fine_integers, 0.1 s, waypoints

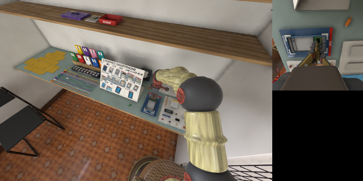R 556 356 850, 0 1 -100, 99 15 0, 0. Camera 42 235 1609, 52 31 -79, 52 -86 0
55595,35640,84978,-20468,-23800,-116,0

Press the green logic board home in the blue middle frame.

55648,35645,84952,-20504,-23858,-44,22
